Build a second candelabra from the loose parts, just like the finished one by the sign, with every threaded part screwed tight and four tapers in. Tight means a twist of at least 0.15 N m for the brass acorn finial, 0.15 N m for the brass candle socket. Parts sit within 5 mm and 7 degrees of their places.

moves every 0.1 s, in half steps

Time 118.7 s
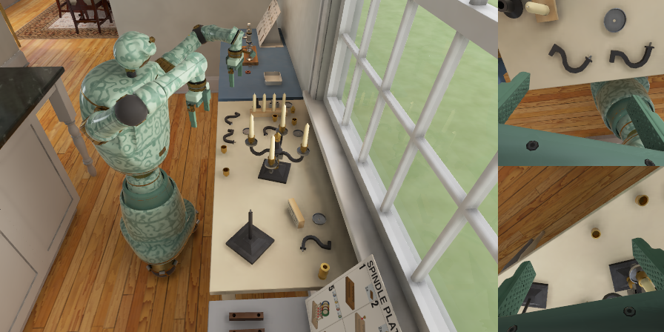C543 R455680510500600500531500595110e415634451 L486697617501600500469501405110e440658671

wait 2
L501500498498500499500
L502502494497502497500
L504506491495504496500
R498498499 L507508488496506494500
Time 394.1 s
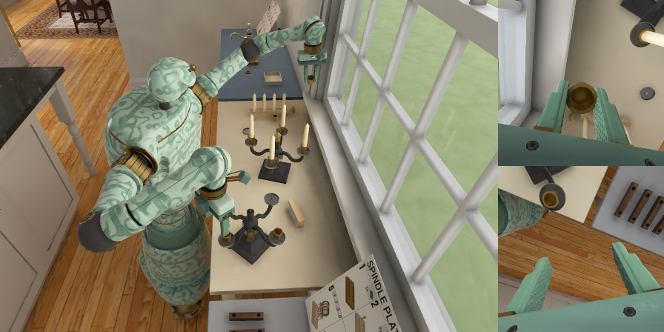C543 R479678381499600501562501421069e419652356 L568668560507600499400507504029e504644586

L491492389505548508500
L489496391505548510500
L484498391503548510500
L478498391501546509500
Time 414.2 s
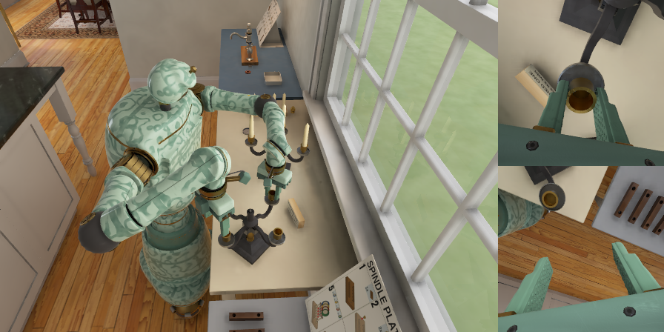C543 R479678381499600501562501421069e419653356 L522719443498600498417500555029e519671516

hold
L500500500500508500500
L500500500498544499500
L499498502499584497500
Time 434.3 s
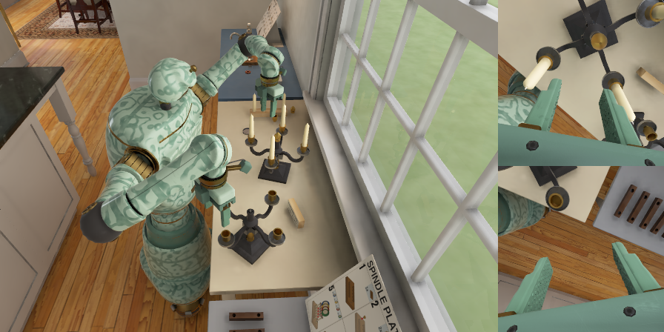C543 R480671384499600501563501422069e421648361 L521678517500600501561500421044e501638586

B493523511
B491528513
B490533516
B488538518
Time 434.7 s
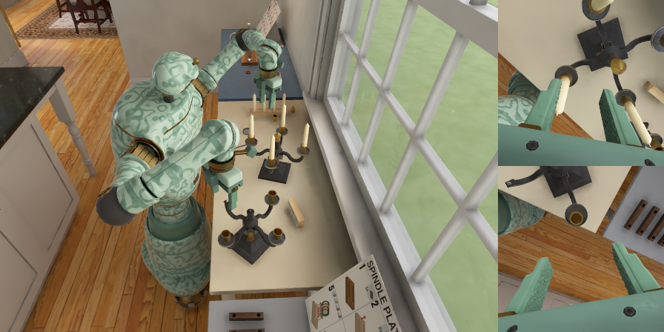C543 R485671399499600501566501424069e426648374 L520678534500600501564500423044e498638602

B487542520
B486545522
B485548523
B484551524
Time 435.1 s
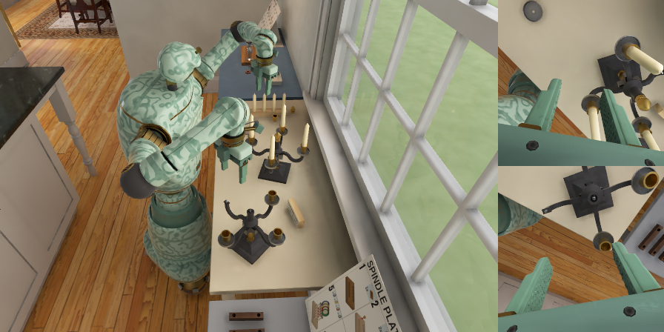C543 R490671424499600501570501429069e433648395 L517679561500600501568500427044e490638627

B483553525
B482555526
B482555527
B483555527
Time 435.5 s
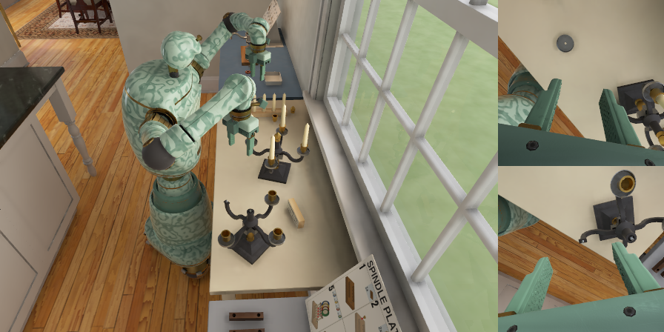C543 R495671455499600501575501434069e440648422 L511679594500600500574500433044e480638657

B483556526
B483555526
B483553525
B484551524
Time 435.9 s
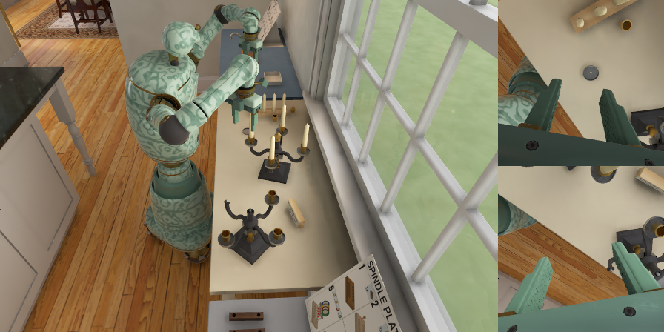C543 R498671487499600500580501440069e446648449 L503679626500600500579500438044e466638687

B484548523
B485545522
B487542520
B489538518
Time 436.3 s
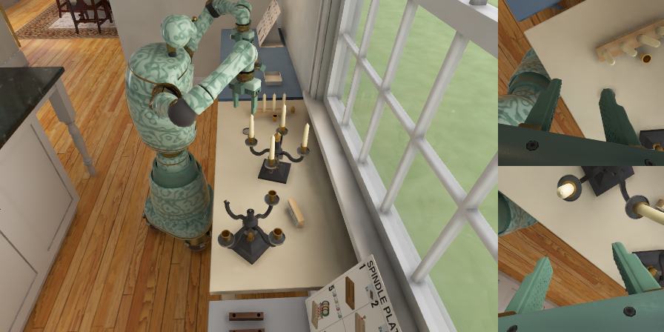C543 R497671513499600500584501446069e448648472 L493679652500600500583500444044e453638711

B490534516
B491529514
B493524511
B494519509
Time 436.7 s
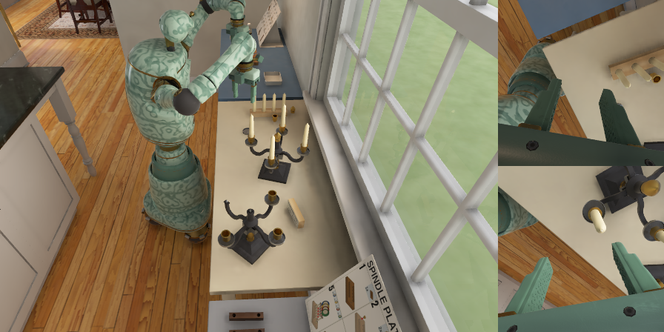C543 R497671530499600500586501449069e449648487 L487679669500600500585500447044e444638726

B496513506
B498507503
hold
hold
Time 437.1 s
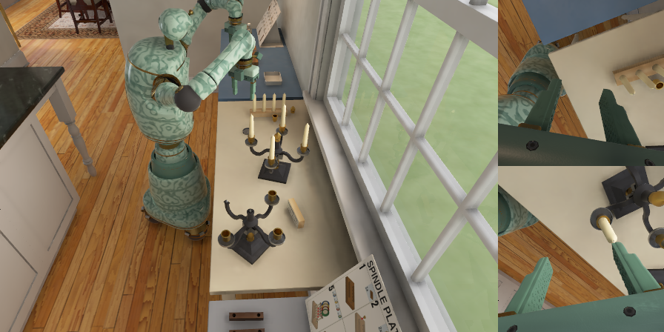C543 R496671535499600500587501450069e449648491 L485679674500600500586500448044e442638730

hold
hold
R498508510
R501522520
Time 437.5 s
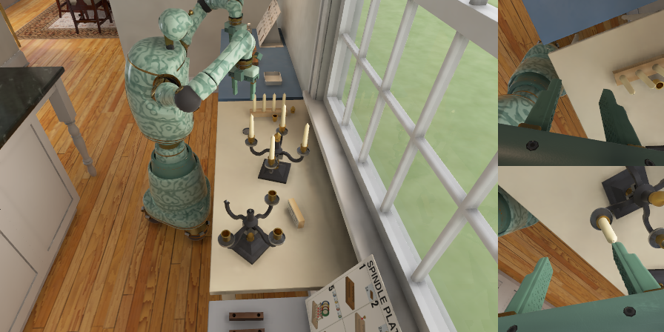C543 R496671536499600500587501450069e450648491 L485678674500600501586500448044e442638730

R501544535
R502560550500500500503
R502572561
R504578568502502501500
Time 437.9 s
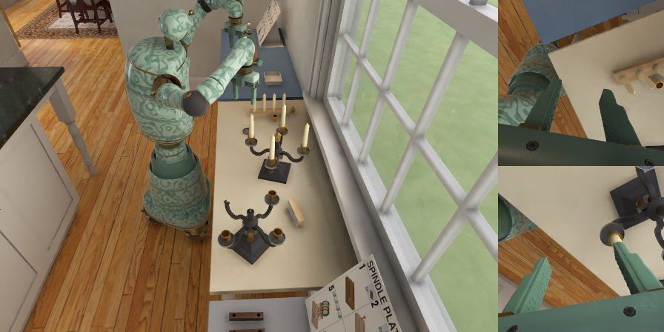C543 R497683545499600499587501450072e456654493 L485679674500600501586500448044e442638730

R503582570503504499500
R503582570
R503582570
R503582570502502501500
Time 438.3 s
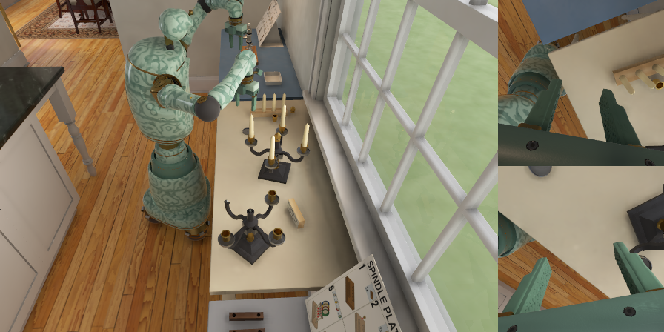C543 R498701559499600499586500449072e466662498 L485678673500600501586500448044e442638730

R503584570
R504582568501502498500
R503582570501502498500
R503582570
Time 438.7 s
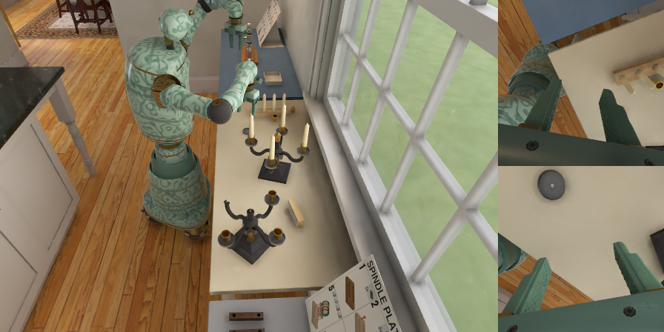C543 R499718574499600499585500447072e476671507 L485678673500600501586500448044e442638730

R503582570501502498500
R504582568
R503578563503502499500
R504568557
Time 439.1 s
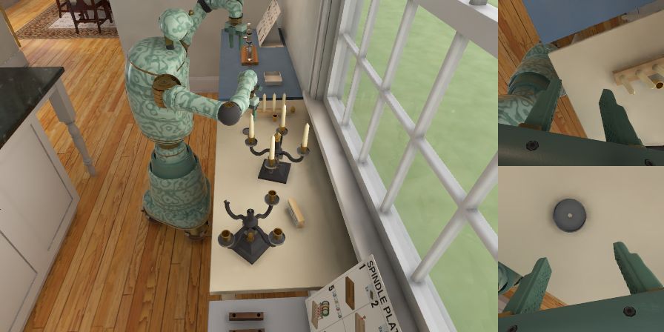C543 R500736588499600499584500446072e483682519 L485679674500600501586500448044e442638730

R503550542
R503532527
R501514513
hold
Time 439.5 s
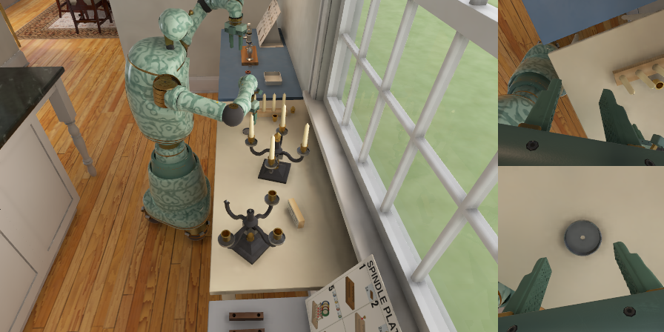C543 R501743595499600500584500446072e486686525 L485679674500600501586500448044e442638730

hold
R499508497
R499522497
R501540498
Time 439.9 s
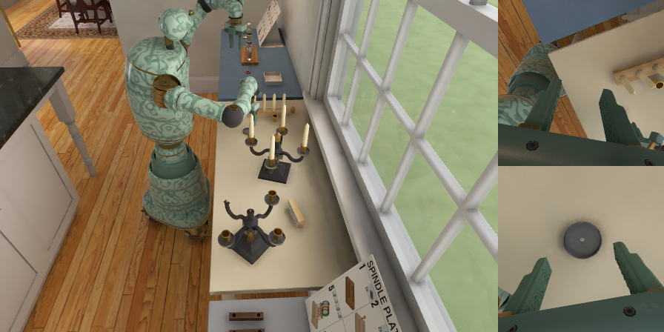C543 R501747594500600500584500446072e485688525 L485679674500600501586500448044e442638730

R501552498
R501554498
R501546498
R501532498
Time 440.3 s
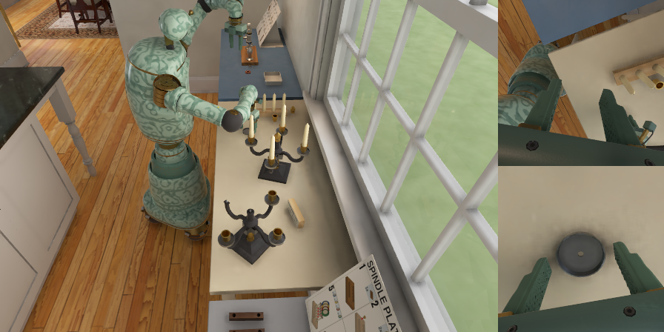C543 R501758594499600500584500446072e484694525 L485679674500600501586500448044e442638730

R498518499
R500506500
hold
hold
hold
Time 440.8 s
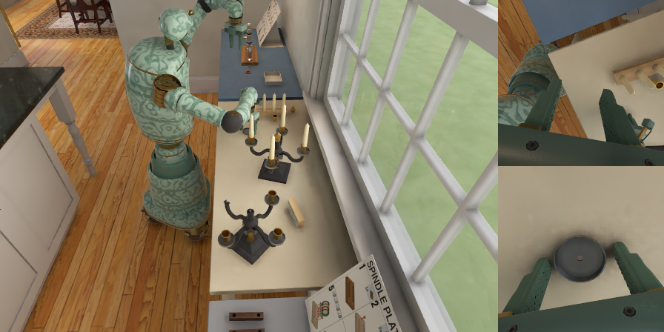C543 R501759594500600500584500446072e484695525 L485679674500600501586500448044e442638730

R498500499498500499460
R498500499498500499460
R500498500500500500460
R500498500500500500490
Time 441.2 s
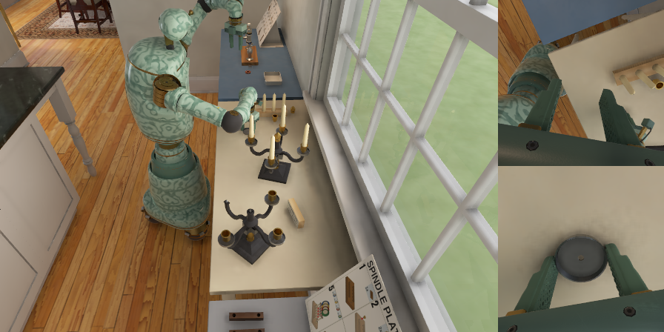C543 R501759594500600499584500446055e484695525 L485679674500600501586500448044e442638730

R498494499500500500490
R497484501500500500490
R498472495
R494464483
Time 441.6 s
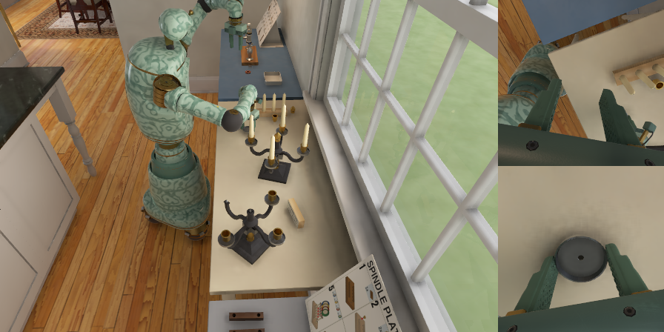C543 R501755593500600499584500446055e484693525 L485679674500600500586500448044e442638730

R489458468
R488452454
R487442456500504500500
R491424469500508500500
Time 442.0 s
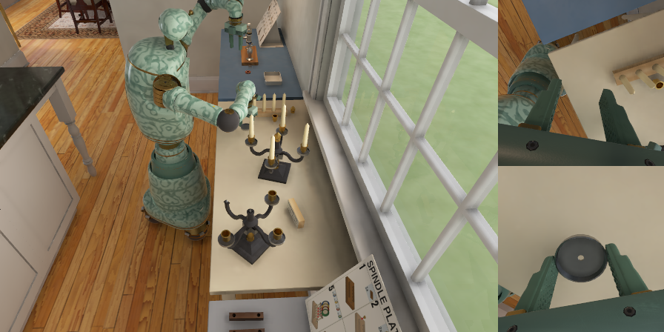C543 R499744585500600500583499444055e481687516 L485679673500600501586500448044e442638730

R491410479499516502500
R488402480499526502500
R479404471498538499500e486462475
R470412456498546499500
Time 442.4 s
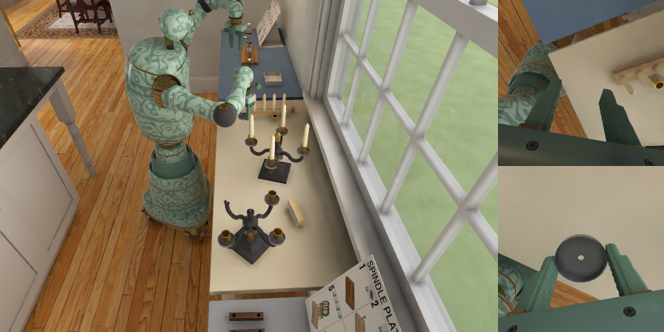C543 R495724579501600500569499428055e479678511 L485679674500600500586500448044e442638730

R458426441500552500500
R450440429499554502500
R446452419499554502500
R446464413497554501500
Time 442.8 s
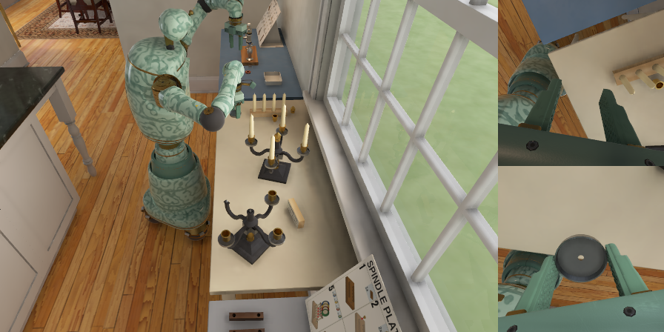C543 R485712564501600500536499407055e468673498 L485679674500600500586500448044e442638730

R446472408497552501500
R448480407499552502500
R450486403500554500500
R455490401498554499500
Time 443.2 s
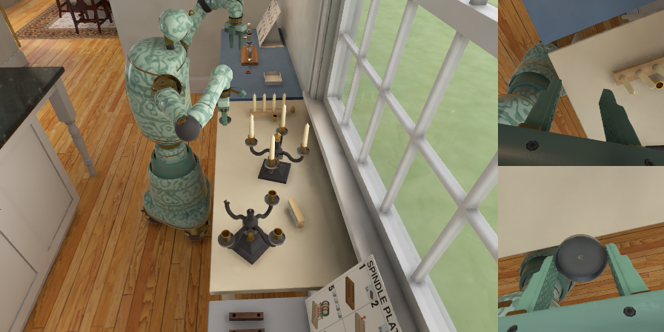C543 R474709544502600499499499400055e447673483 L485679673500600500586500448044e442638730

R459494396498554499500
R466498395500554500500
R473500393500552500500
R478500391498552499500
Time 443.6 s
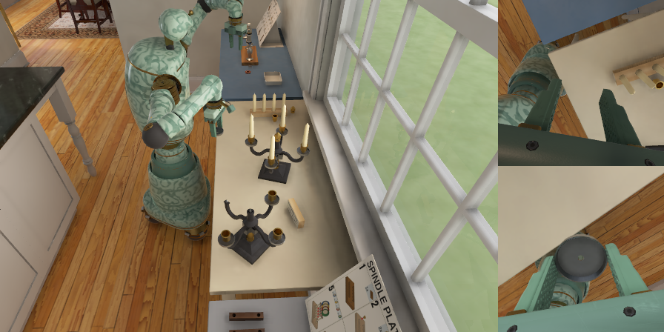C543 R467708522502600500461500408055e419676476 L485679673500600500586500448044e442638730

R484498391498554499500
R493498390498554499500e428508504
R500500389498554499500
R507500389498554499500
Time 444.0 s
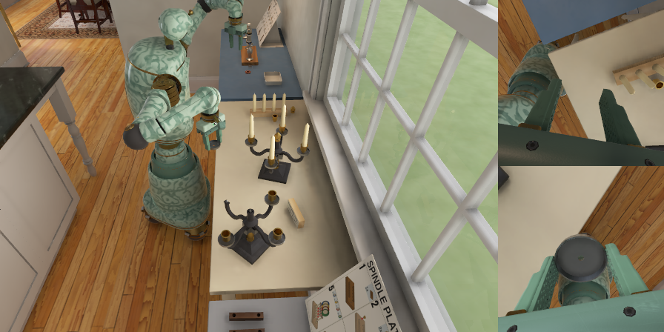C543 R466708499502600499429501430055e402677476 L485679673500600500586500448044e442638730

R511500388498554499500
R517502391498552499500
R523504391499552497500
R527504392499554497500e520500497
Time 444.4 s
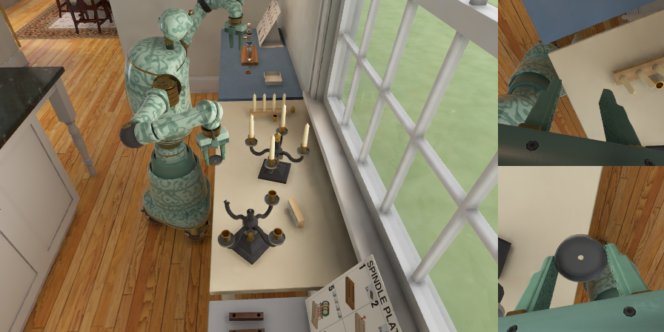C543 R470709477502600499408502462055e400676477 L485679673500600500586500448044e442638730

R529504391498552499500e532504495
R531508392498546499500
R531514403498536499500
R527524414496524499500
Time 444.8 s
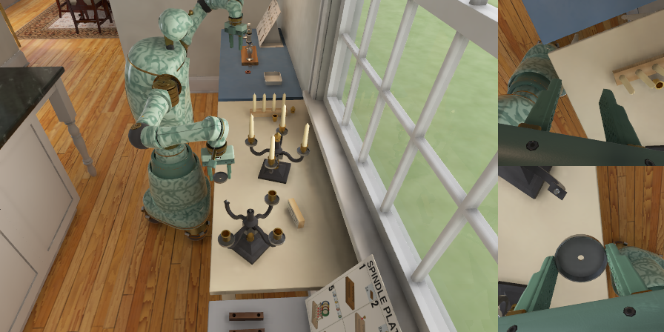C543 R476711456502600499400502491055e407676476 L485678673500600501586500448044e442638730

R522526433496512499500
R515524456498506499500
R508516475498502499500
R504508491
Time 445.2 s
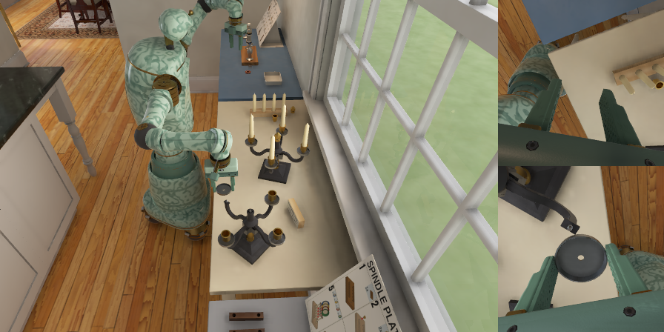C543 R479715447503600498400503495055e412676476 L485679673500600501586500448044e442638730

hold
hold
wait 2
R499500497
R500500496
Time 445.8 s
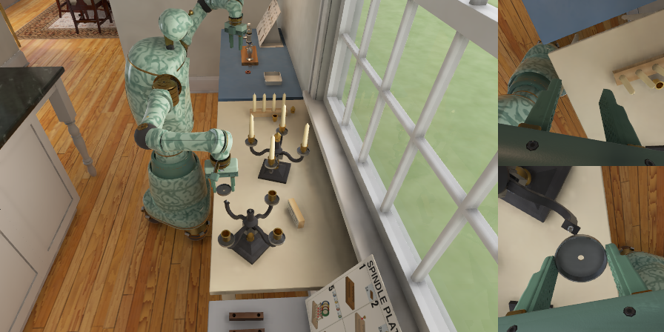C543 R479716447503600498400503495055e412676476 L485679673500600501586500448044e442638730

R502502494
R503502493
R502502490
R502502490
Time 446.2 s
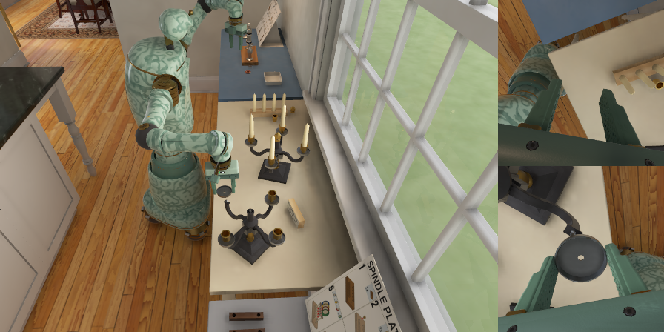C543 R479716445503600498400503495055e414676476 L485679673500600501586500448044e442638730

R504504491
R504504491
R502504490498500499500
R502502490
